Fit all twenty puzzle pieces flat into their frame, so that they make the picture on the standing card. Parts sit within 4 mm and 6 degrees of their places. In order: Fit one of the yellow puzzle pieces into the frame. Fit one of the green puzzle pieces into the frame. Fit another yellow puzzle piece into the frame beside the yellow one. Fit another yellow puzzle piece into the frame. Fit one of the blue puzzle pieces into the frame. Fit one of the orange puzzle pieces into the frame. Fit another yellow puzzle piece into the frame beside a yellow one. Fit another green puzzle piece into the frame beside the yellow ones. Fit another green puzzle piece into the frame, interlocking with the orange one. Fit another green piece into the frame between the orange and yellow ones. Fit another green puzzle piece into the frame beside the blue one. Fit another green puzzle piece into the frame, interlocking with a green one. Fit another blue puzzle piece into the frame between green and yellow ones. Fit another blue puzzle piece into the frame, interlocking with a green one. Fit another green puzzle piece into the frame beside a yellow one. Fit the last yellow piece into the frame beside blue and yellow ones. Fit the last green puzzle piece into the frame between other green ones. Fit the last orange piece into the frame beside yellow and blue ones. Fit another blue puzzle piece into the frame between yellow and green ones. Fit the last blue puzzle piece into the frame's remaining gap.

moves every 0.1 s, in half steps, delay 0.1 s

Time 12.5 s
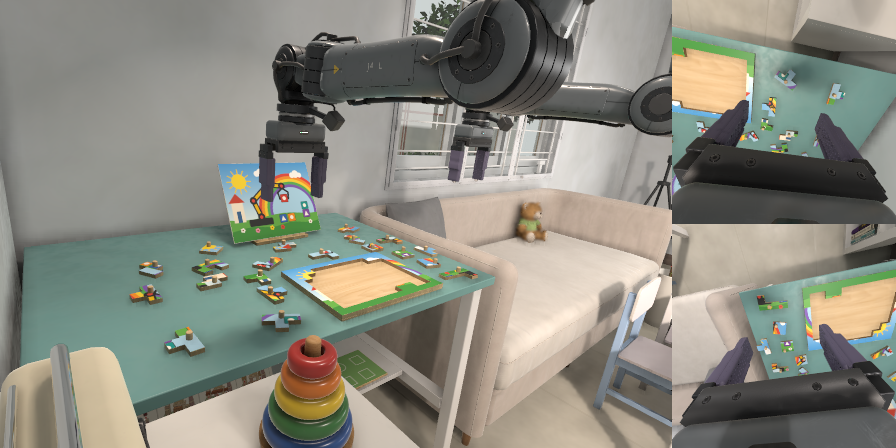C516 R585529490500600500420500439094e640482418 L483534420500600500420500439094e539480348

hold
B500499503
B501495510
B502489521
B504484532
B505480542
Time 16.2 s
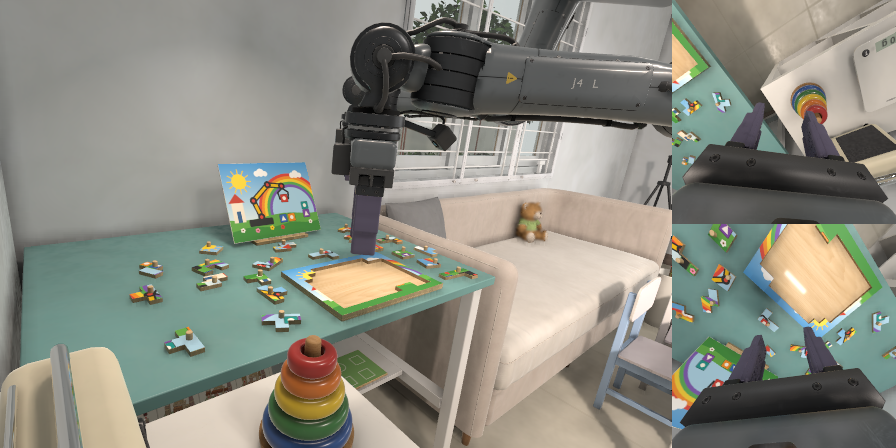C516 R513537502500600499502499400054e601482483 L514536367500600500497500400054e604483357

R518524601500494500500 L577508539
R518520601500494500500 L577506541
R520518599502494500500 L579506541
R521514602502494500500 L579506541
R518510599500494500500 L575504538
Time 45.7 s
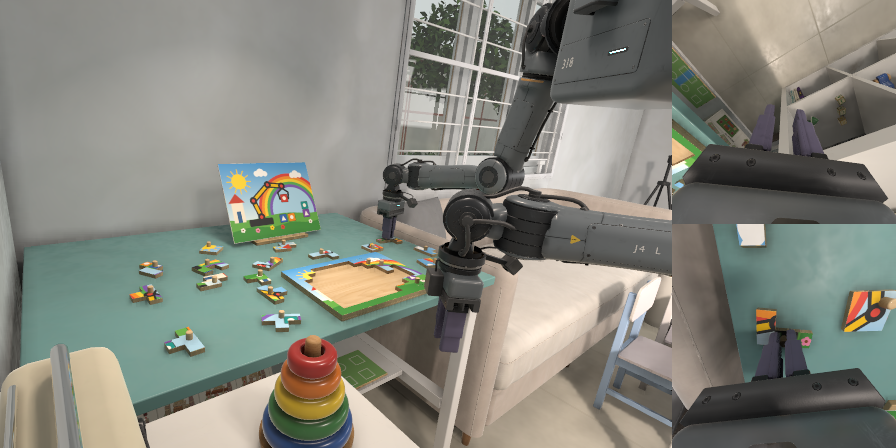C516 R553594564500600500435500424011e609526497 L552583387500600500497500400028e633525345

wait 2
R500496498
R499486498
R497468495500498500500
R494454488500496500500
R490456465500486500500
R482466436500474500500
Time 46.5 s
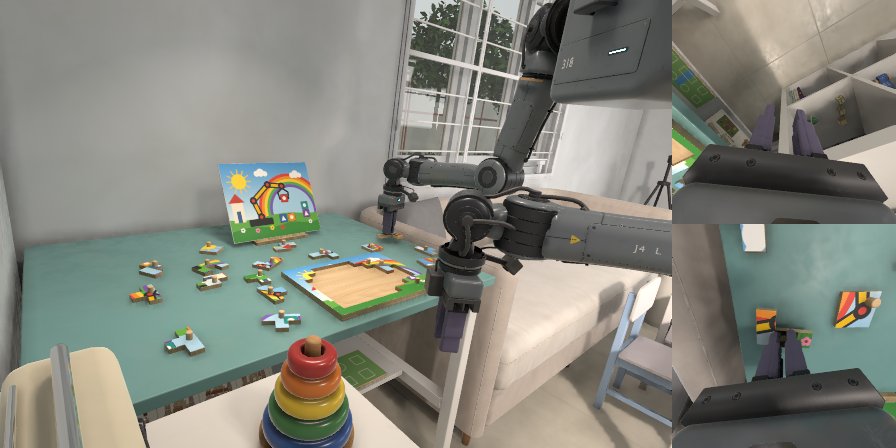C516 R552588562500600500436500423011e608526494 L552583387500600500497500400028e633525345

R477482414500466498500
R473494405500460498500
R471500403498460500500e506502456
R469500402498460501500e505502460
R470500401498458500500e513500464
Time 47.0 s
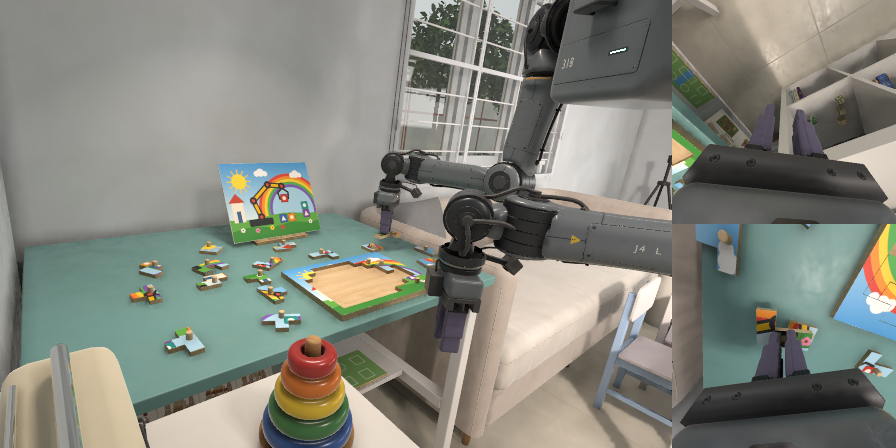C516 R546583540500600500464500407011e610528481 L552583387500600500497500400028e633525345

R470502399500458500500e513500470
R470502399500460500500e512500476
R472500401498460500500
R470500401498458500500
R470500401500458500500
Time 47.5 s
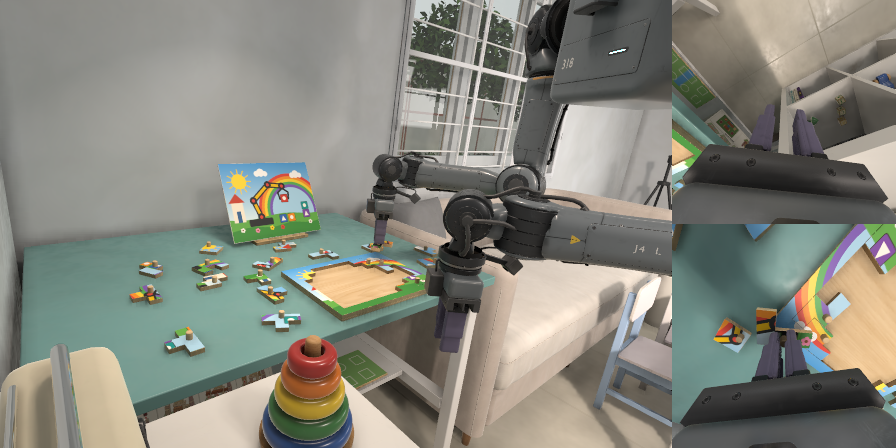C516 R538583512500600500502500400011e613528474 L552583387500600500497500400028e633525345

R470500401500460500500
R470500401498460500500
R470500401498458500500
R470500401498458501500
R470500401498458501500
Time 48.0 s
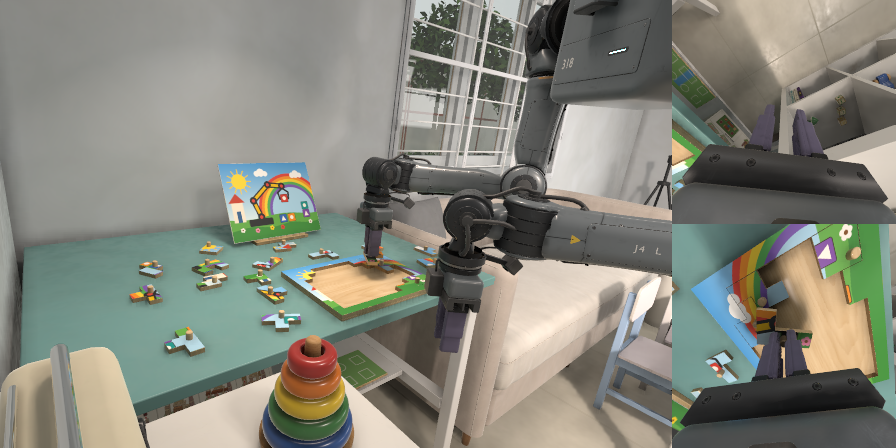C516 R530583485500600501541500409011e612528473 L552583387500600500497500400028e633525345

R472502401500460500500
R470502401500460500500
R471504405498462500500
R475510420498468500500
R483520441500474500500
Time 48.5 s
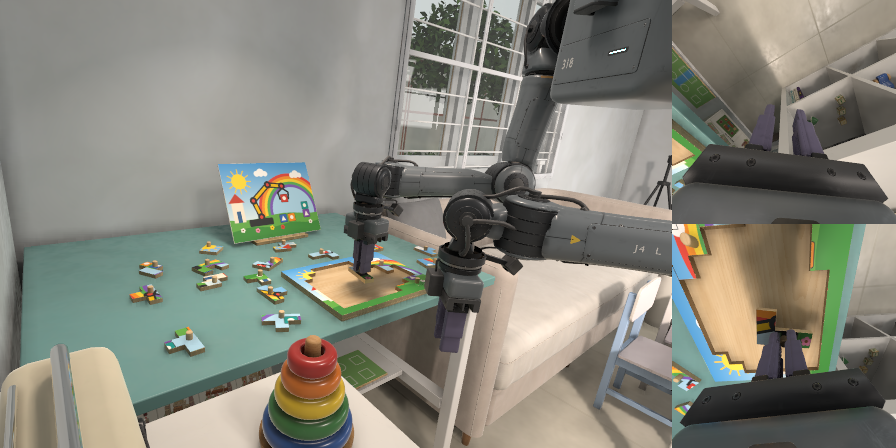C516 R522584457500600500572500431011e603527473 L552583387500600500497500400028e633525345

R491524467500486500500
R497522487
R500516498498500501500
R500508500
hold
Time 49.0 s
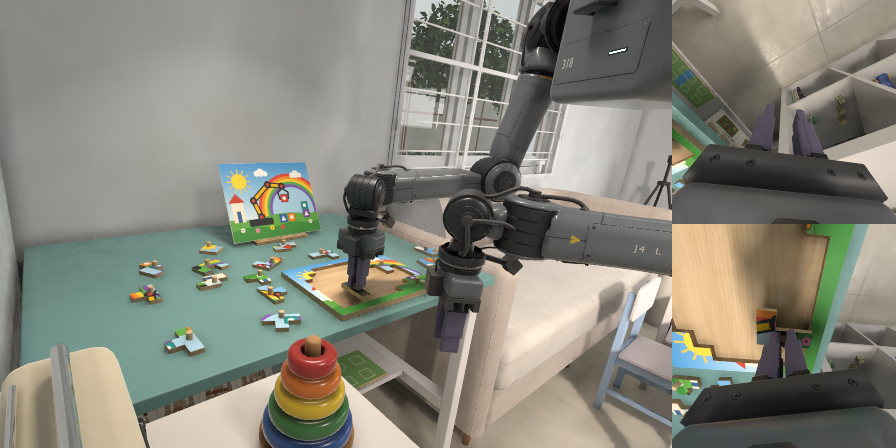C516 R519589449500600500580500440011e598526477 L552583387500600500497500400028e633525345

hold
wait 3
R501500502
R501502504500498500500
R501504502
R500506500
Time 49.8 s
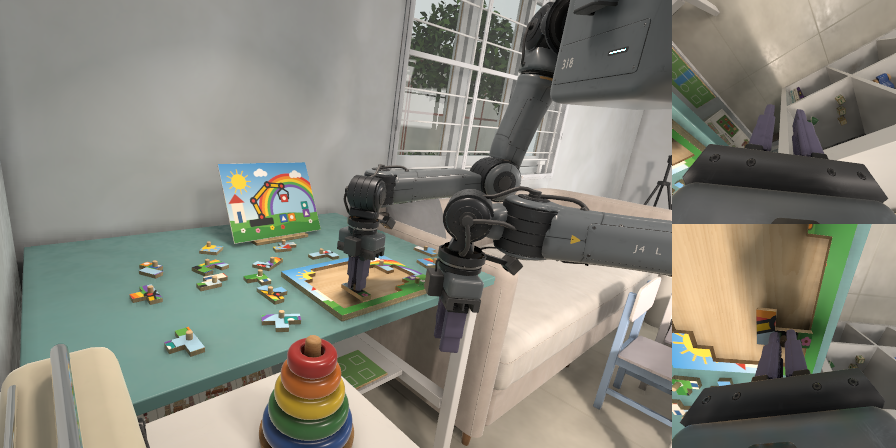C516 R519590449500600500580500441011e598526478 L552583387500600500497500400028e633525345

R500508500
R500512500
R500512500
R500510500
hold
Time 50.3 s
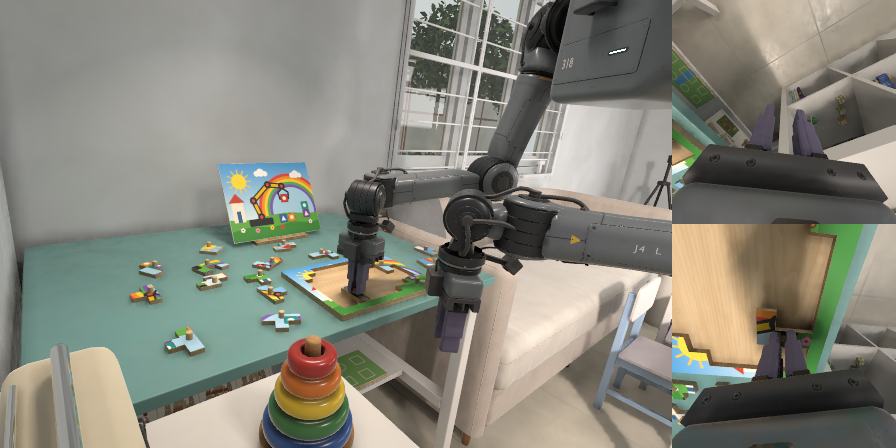C516 R519592449500600500581500441011e597526480 L552583387500600500497500400028e633525345

hold
hold
R500500500500500500517
hold
hold
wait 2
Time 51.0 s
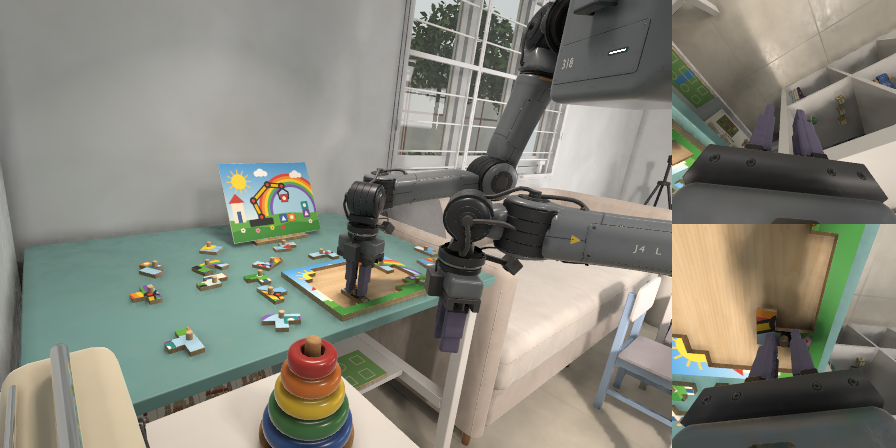C516 R519593449500600500581500441028e597526481 L552583387500600500497500400028e633525345

hold
Re491496504
Re482494508
Re474492513
Re467490517
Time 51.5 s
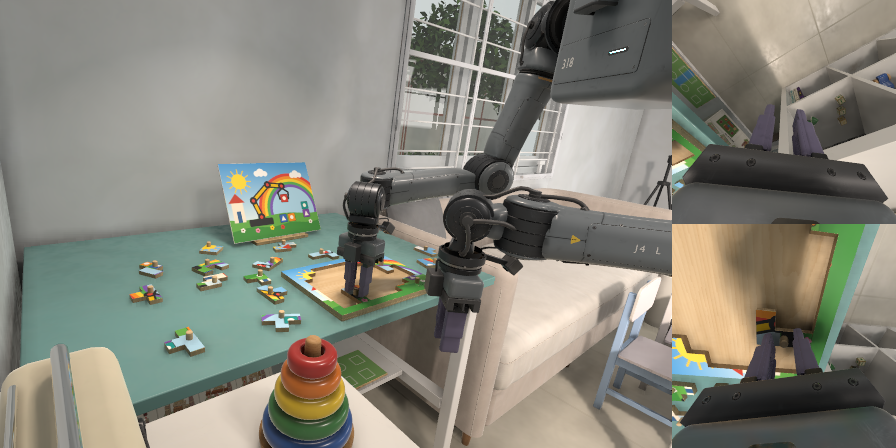C516 R519593449500600500581500441028e595525482 L552583387500600500497500400028e633525345

Re466488521
Re464486522
Re463482528
Re462480530
Re462478532
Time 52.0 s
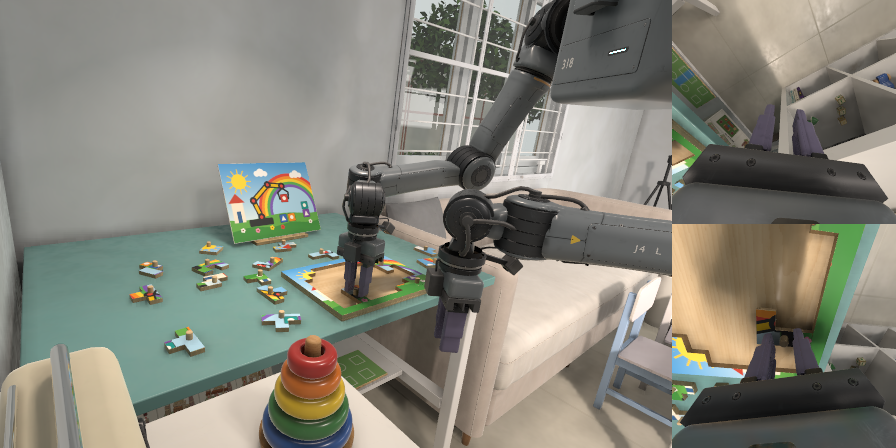C516 R519593449499600500581500441028e586522488 L552583387500600500497500400028e633525345

Re462476532
Re459474534
Re460472532
Re460470530
Re461466528
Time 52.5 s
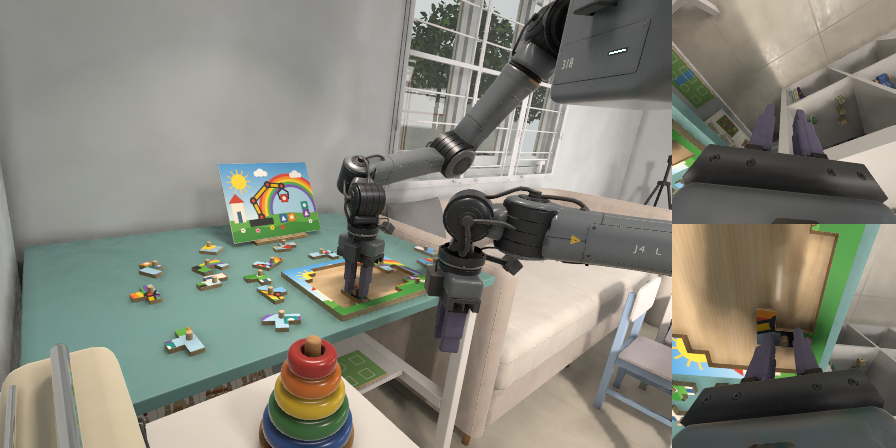C516 R519593449500600500581500441028e576515498 L552583387500600500497500400028e633525345

Re462466524
Re462464522
Re461462520
Re461462516
Re462460512
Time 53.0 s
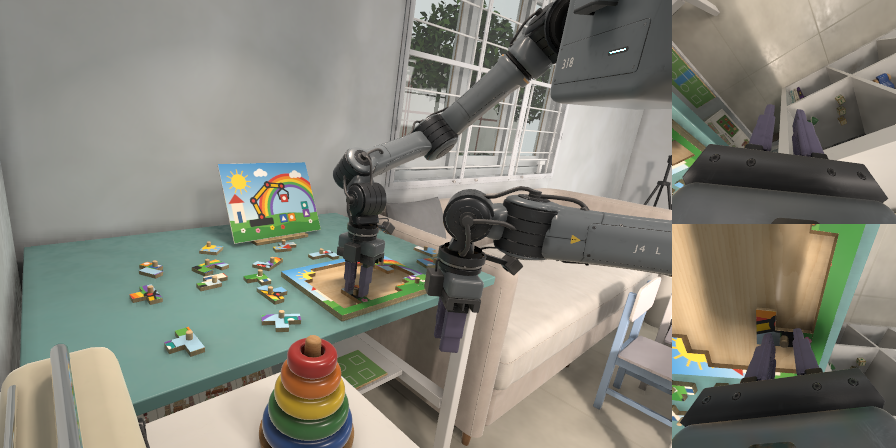C516 R519593449500600500581500441028e565505505 L552583387500600500497500400028e633525345

Re463458510
Re462458505
R500496500e469464503
R500488502
R504476507
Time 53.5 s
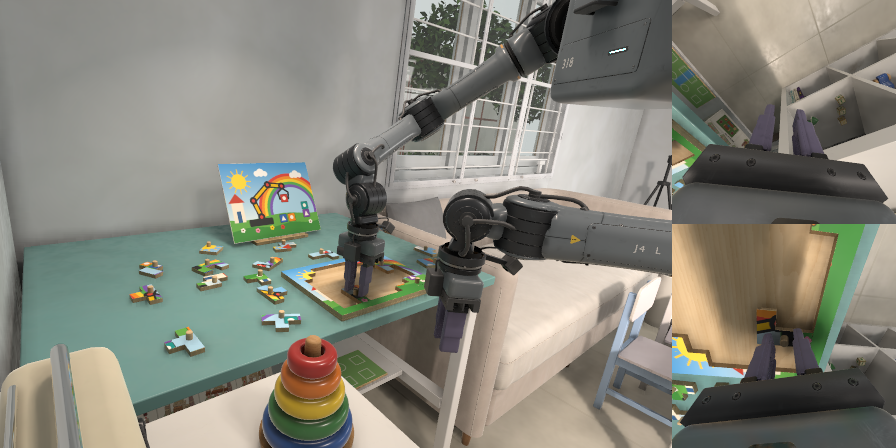C516 R519592449500600500581500441028e556494507 L552583387500600500497500400028e633525345

R514466520
R524466536
R538476558
R552486576e531478577
R559496584e540474583
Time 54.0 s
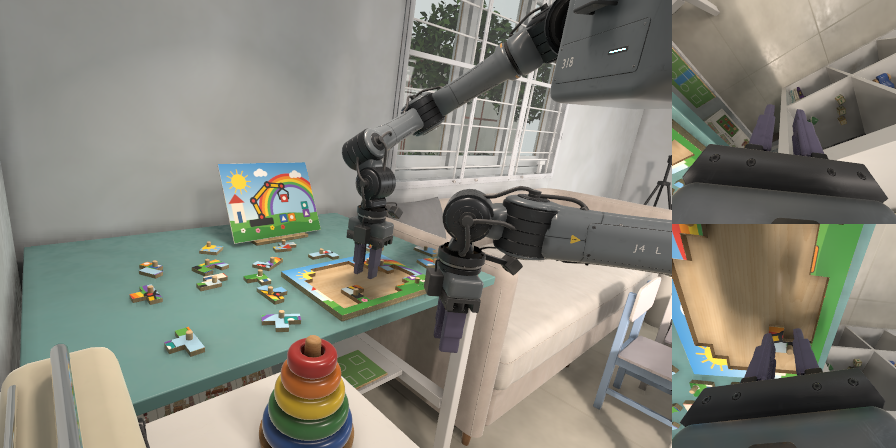C516 R526585459499600500581500441028e559491518 L552583387500600500497500400028e633525346

R560500588
R561500590500498498500
R561500590
R561500590
R561500590
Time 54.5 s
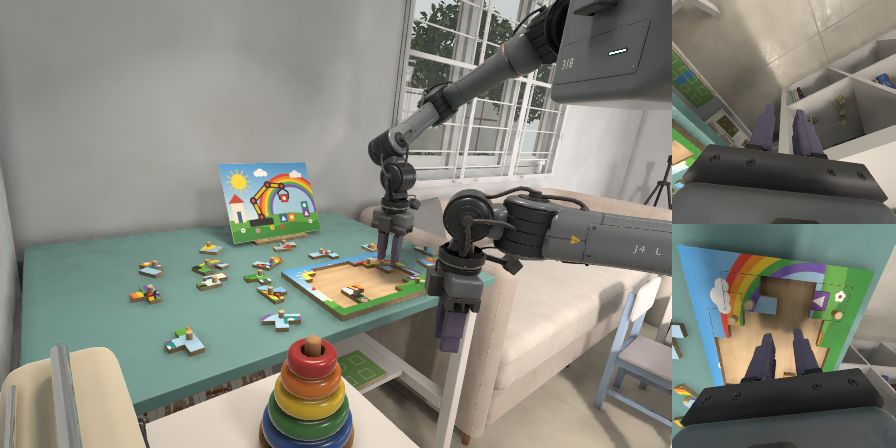C516 R543584484500600500581500442028e574484540 L552583387500600500497500400028e633525346

R563502591500498500500
R561502590
R561500590
R561500590
R561500592
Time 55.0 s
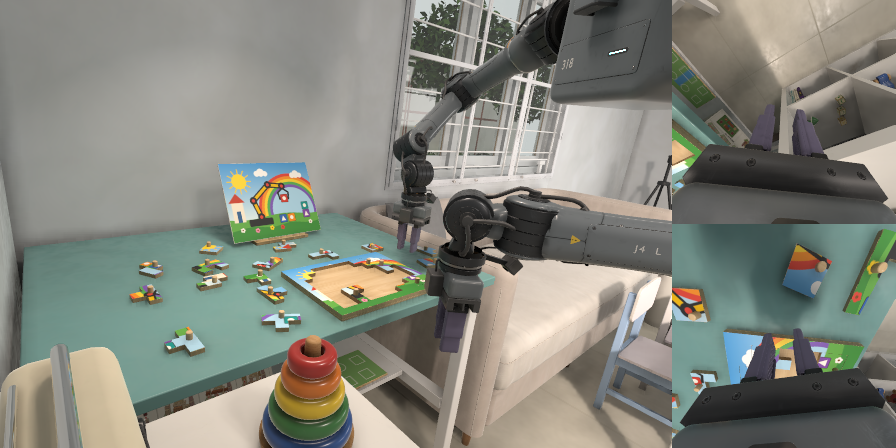C516 R560585509500600500582500442028e594472556 L552583387500600500497500400028e633525346

R561500590
R561500590500498500500
R558504585
R552512578
R541520561
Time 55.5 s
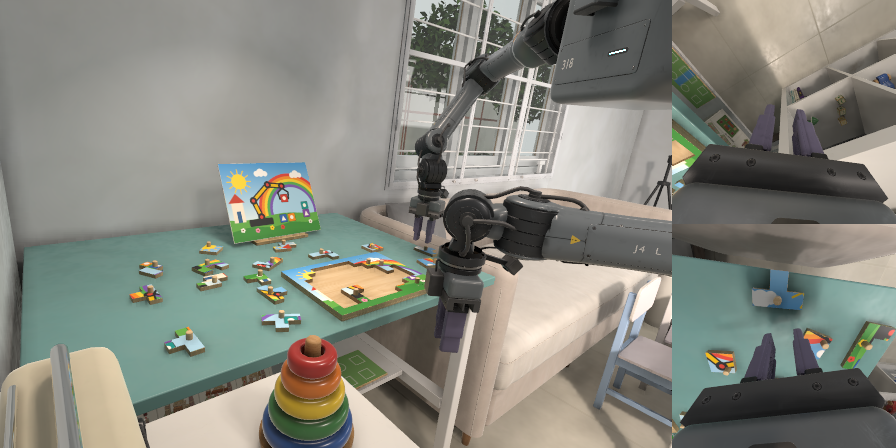C516 R576585533501600500582500443028e610457563 L552583387500600500497500400028e633525346

R526526539
R512522517
R503514505
R500506502
R500502500
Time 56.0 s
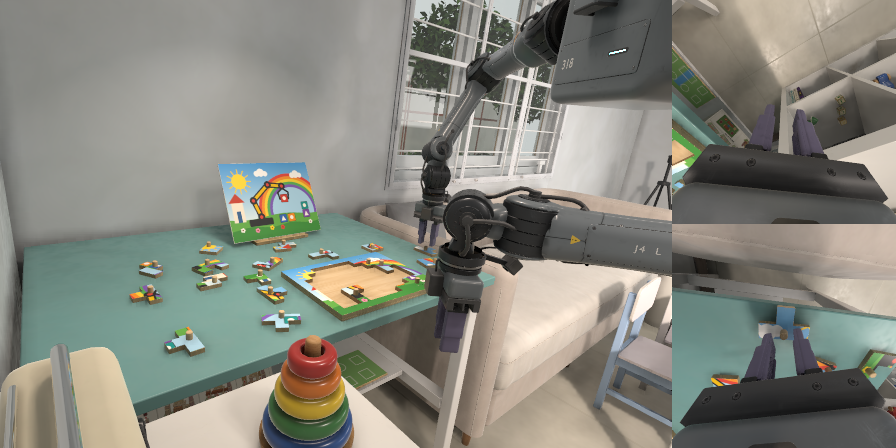C516 R581590541500600500582500443028e613456564 L552583387500600500497500400028e633525345

hold
hold
R500514500500500500472
R500526500
R500522500
R500510500
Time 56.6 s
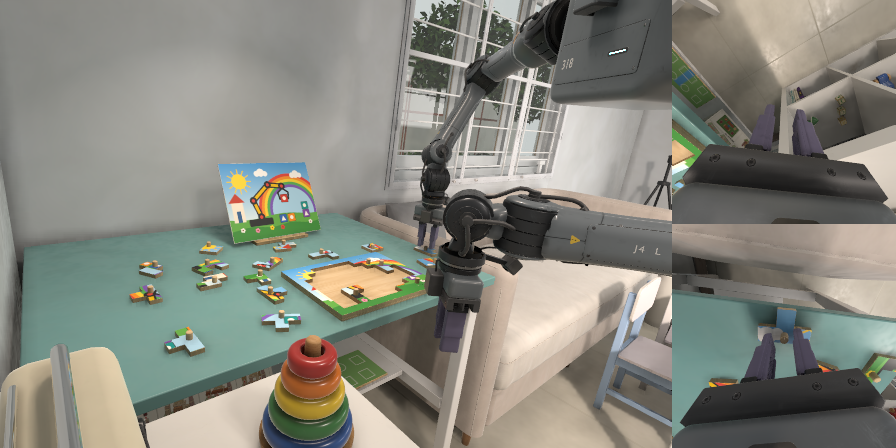C516 R581593541500600500582500443028e612459563 L552583387500600500497500400028e633525345

hold
hold
hold
hold
hold
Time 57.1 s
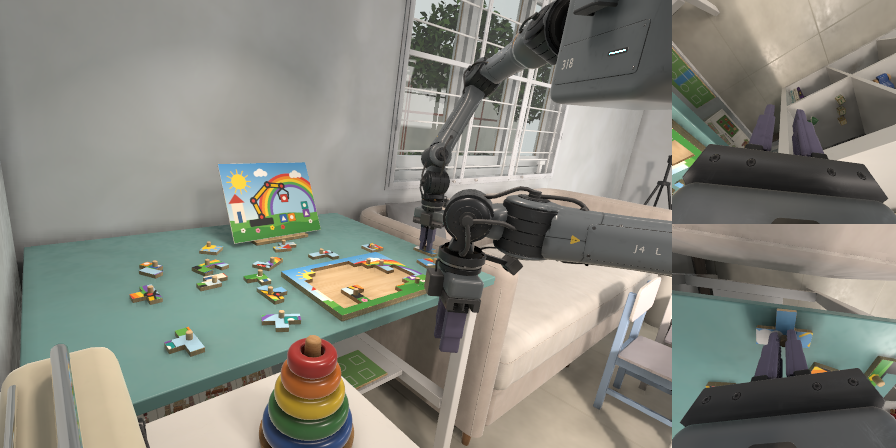C516 R581595541500600500582500443011e611459563 L552583387500600500497500400028e633525345

hold
R500492500
R500482500
R496466499500502500500
R489456493500506500500
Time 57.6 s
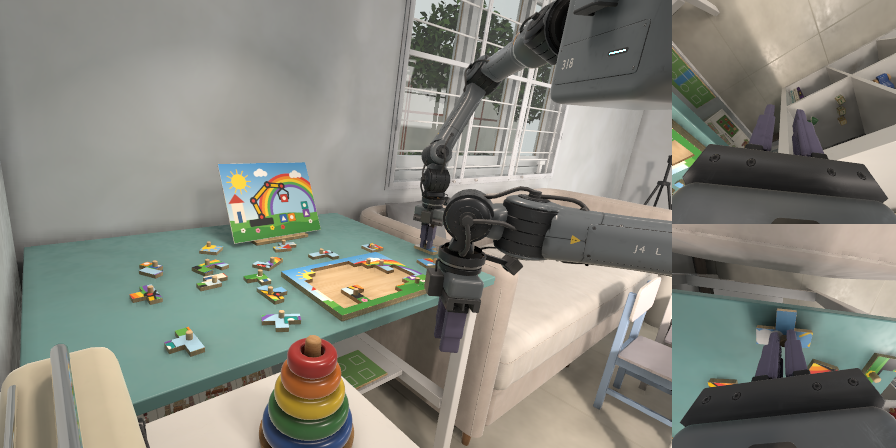C516 R581592541500600500582500443011e612458563 L552583387500600500497500400028e633525345

R466458478500518500500
R442466460500532500500
R424482445500542500500
R417494442500546500500
R416500439500548500500
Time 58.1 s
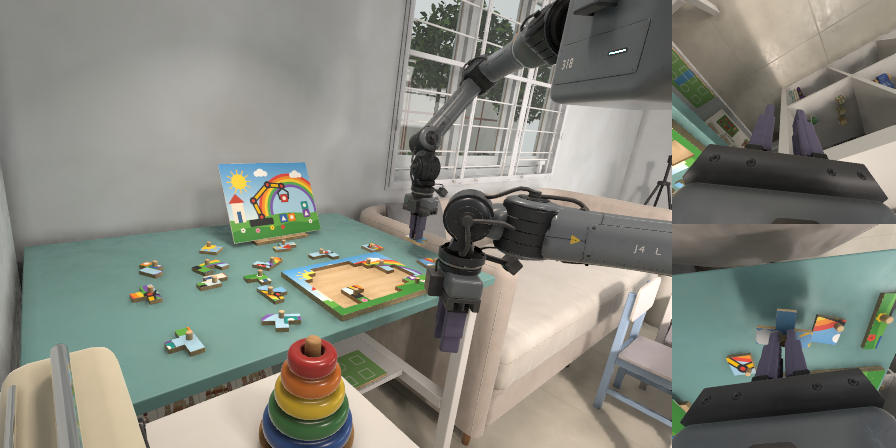C516 R567583531500600500564500423011e610458563 L552583387500600500497500400028e633525345

R414500439500550500500e432550474
R414500439500550500500
R411500440500550500500
R414500439500550500500
R414500437500550500500
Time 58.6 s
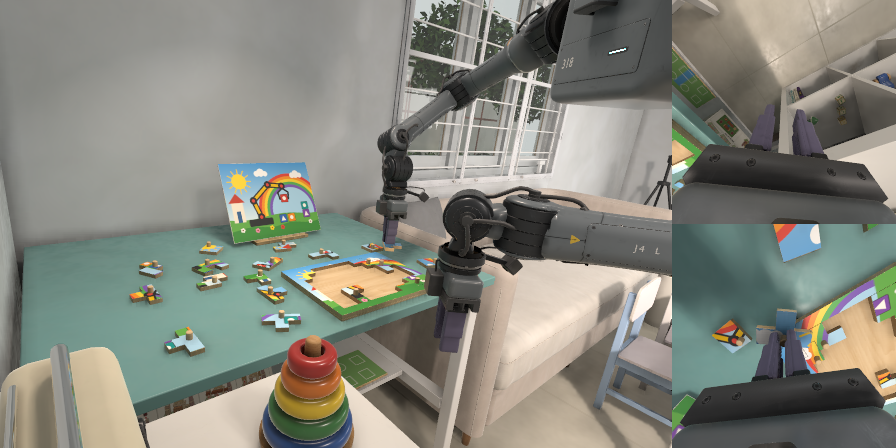C516 R543583514500600500522500402011e592472556 L552583387500600500497500400028e633525345

R414500439500550500500
R414500439500550500500
R414498439500548500500
R414500439502548500500
R415502441502550500500
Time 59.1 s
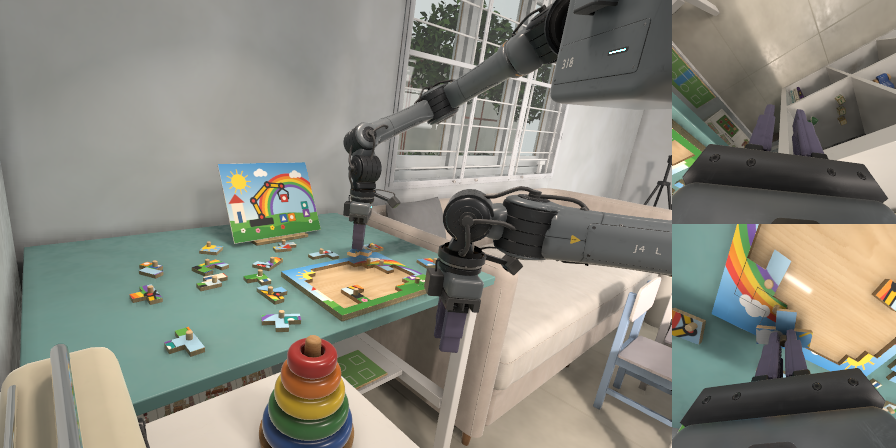C516 R520583497500600500475500403011e574483541 L552583387500600500497500400028e633525345

R419504442500548500500e437516426
R431512451500538502500e448510432
R447520463500530502500
R472526479500518500500
R489524493
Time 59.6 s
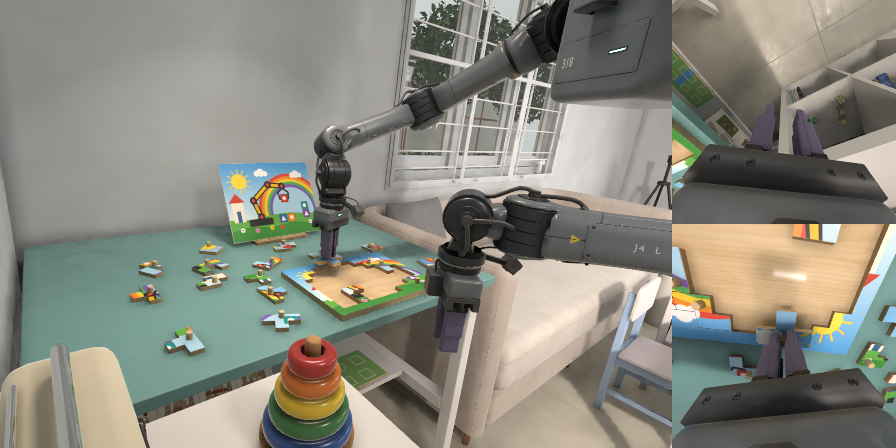C516 R501587484500600500442500419011e559488522 L552583387500600500497500400028e633525345

R498516500
R500508500
hold
hold
hold
hold
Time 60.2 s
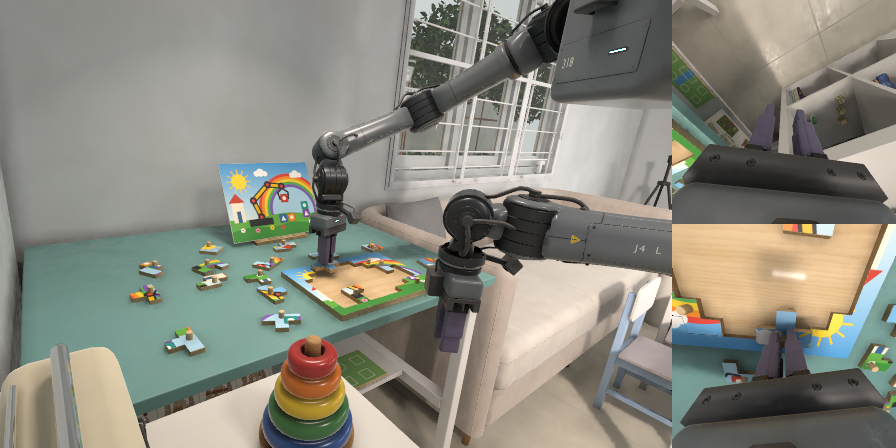C516 R501590484500600500441500419011e558490518 L552583387500600500497500400028e633525345

hold
R500504500500502500500
R500508502
R502512500
R502512500
R500512500
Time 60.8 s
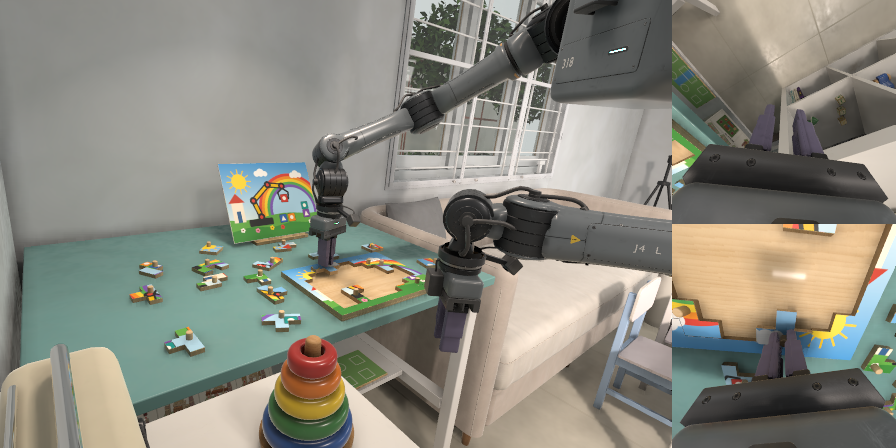C516 R501592484500600500440500420011e558490518 L552583387500600500497500400028e633525346

R498508500
R500504500
hold
hold
hold
R500500500500500500517
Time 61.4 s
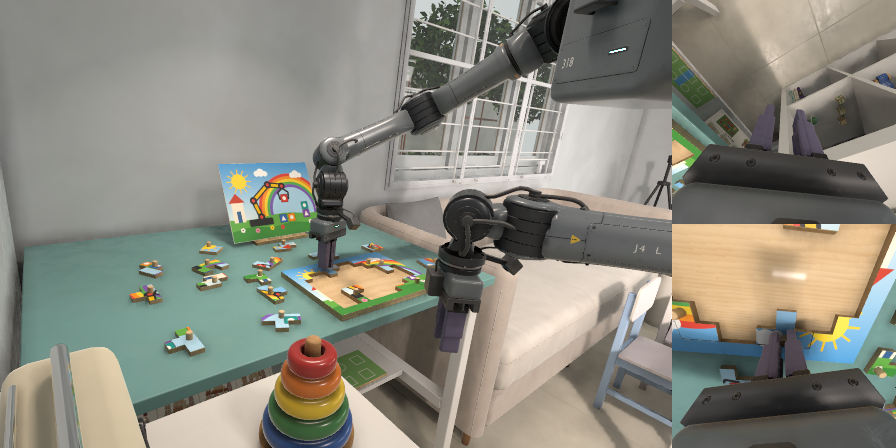C516 R501593484500600500440500420011e558491517 L552583387500600500497500400028e633525346

hold
hold
hold
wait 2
R498498500
R498492500
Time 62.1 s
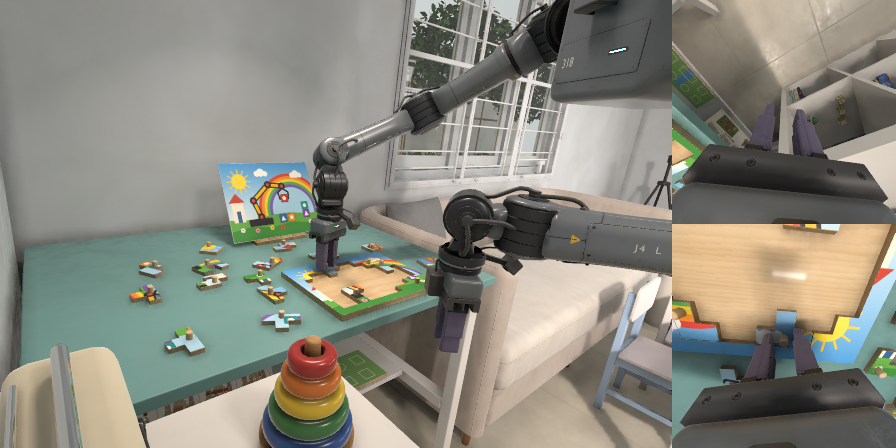C516 R501593484500600500440500420028e558491517 L552583387500600500497500400028e633525346

R500484502
R499472512
R498466526500502500500
R494468550500504500500
R491478572500504500500
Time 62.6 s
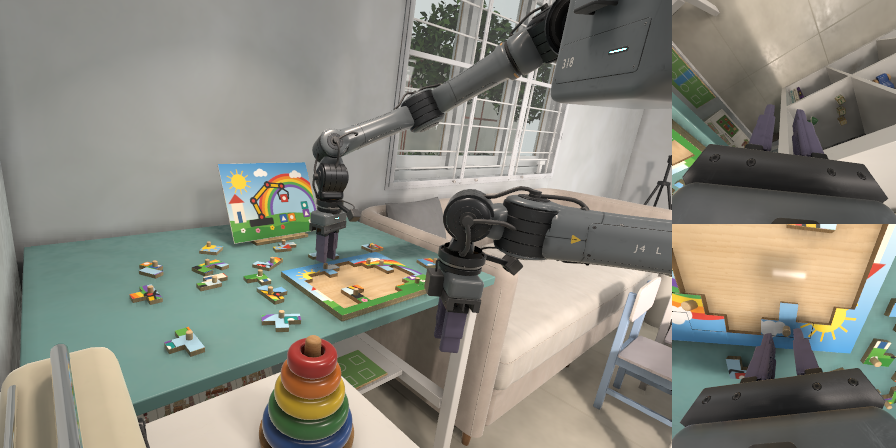C516 R500588487500600500440500420028e559489521 L552583387500600500497500400028e633525346

R490490588500504500500
R489500592500506500500
R491510584500506500500
R492520570500504500500
R496524544
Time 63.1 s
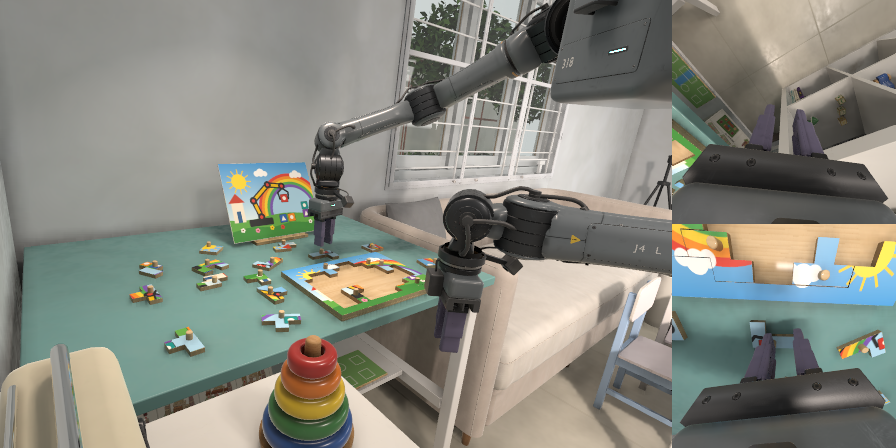C516 R498586509500600500436500423028e561485528 L552583387500600500497500400028e633525346

R499522522502502500500
R498516508
R500508502
hold
hold
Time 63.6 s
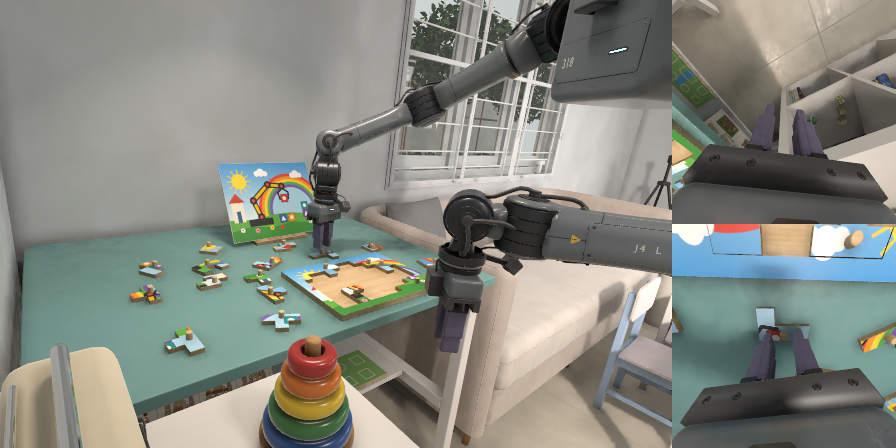C516 R497590515500600500435500424028e561486526 L552583387500600500497500400028e633525345

R500514502500500500472
R500526502
R500522498
R500512498
hold
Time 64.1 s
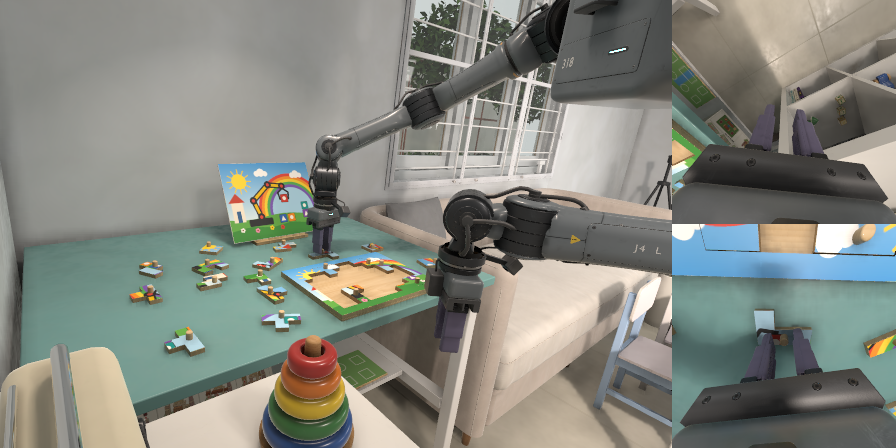C516 R497594516500600500435500424028e560487524 L552583387500600500497500400028e633525345

hold
hold
hold
hold
R500492500
R500480500
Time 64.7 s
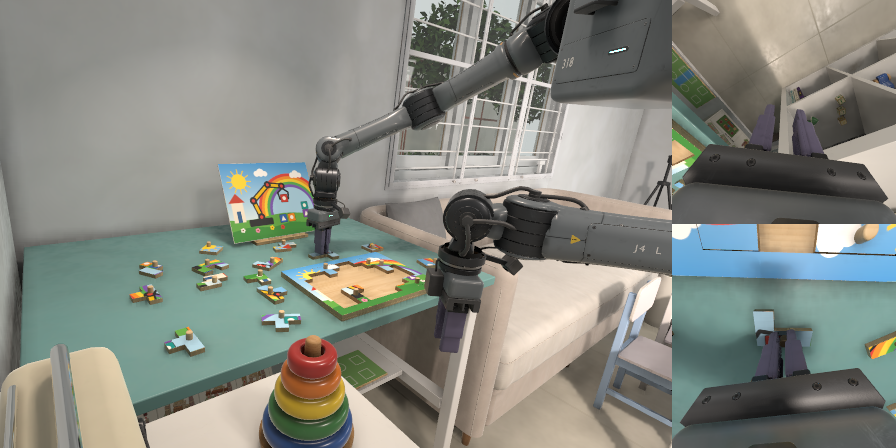C516 R497595516500600500435500424011e560488523 L552583387500600500497500400028e633525345

R503464497500496500500e506480528
R510452492498488500500
R528456476498468500500
R547468458500450500500
R560486444500438500500
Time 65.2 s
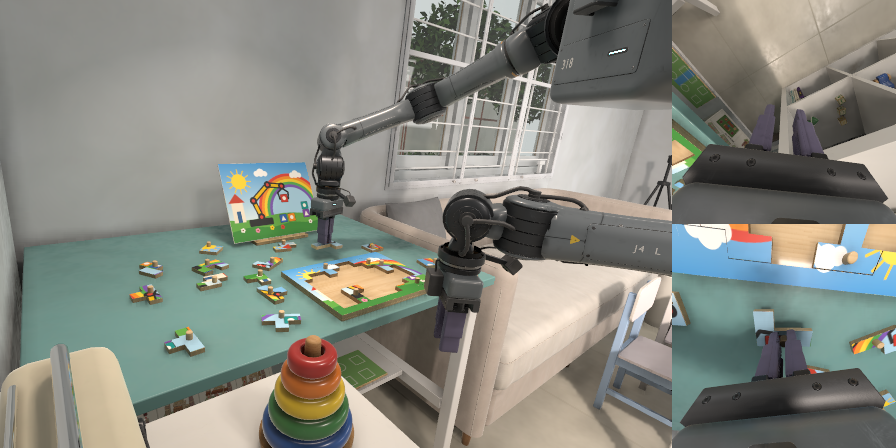C516 R500585513500600500445500417011e563483532 L552583387500600500497500400028e633525346

R563496443500432498500
R563500443500428498500
R563500441499428498500
R565500441498430500500e508494510
R565500441500428500500
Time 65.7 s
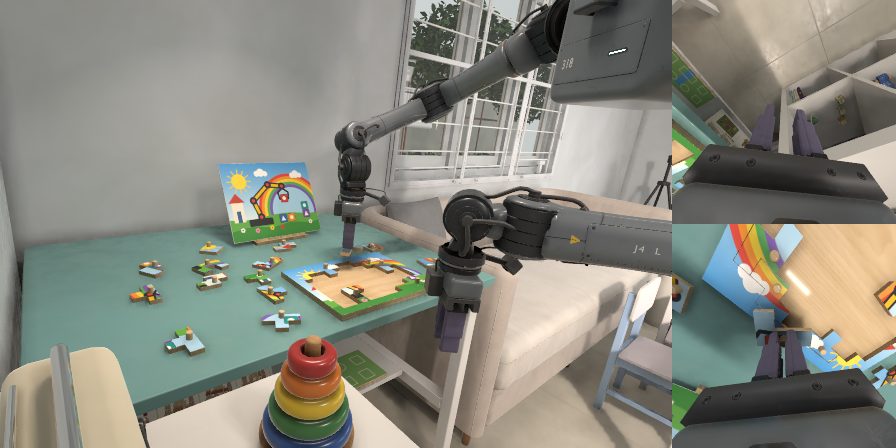C516 R517583498500600500506500400011e569482538 L552583387500600500497500400028e633525346

R563500443500430500500
R561504442500432500500
R553514451500440500500
R544522461500452498500
R526526475500472498500
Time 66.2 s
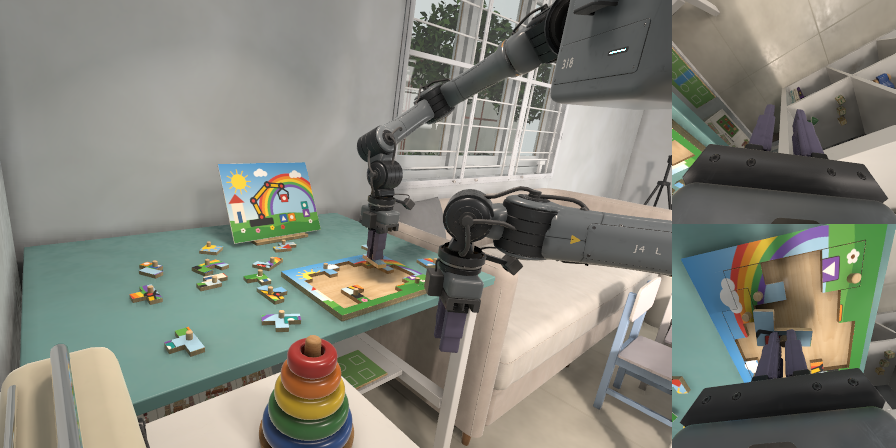C516 R534585482499600500565500424011e570483538 L552583387500600500497500400028e633525346

R509526490500490500500
R500518498
R500508500
hold
hold
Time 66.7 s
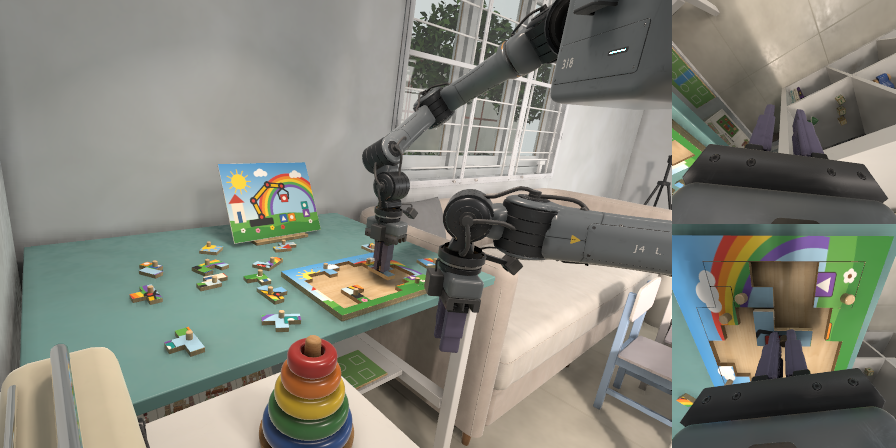C516 R537590479500600500574500433011e570486536 L552583387500600500497500400028e633525345

hold
R500500500500498500500
hold
hold
R500502502
R500506502
